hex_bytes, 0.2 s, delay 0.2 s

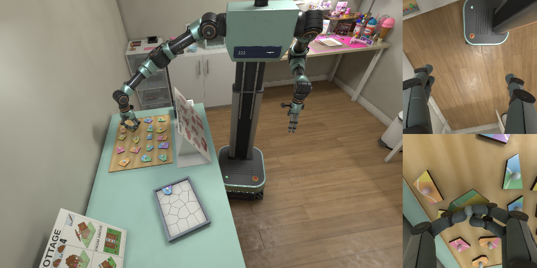R -486 871 986, 0 100 0, 99 0 -12, 5, tips 0 -13 130, 12 11 131, -12 6 129. L 491 845 961, -3 100 1, 18 0 98, 126, tips 0 75 145, 12 -74 147, -12 -74 147. Base. Camera 930, -4 69 72, 100 5 0

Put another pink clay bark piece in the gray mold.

7F67FC7FA800800800FFF8008008008008008008008008008007FC801800800800000800800800800800800800800800800800800
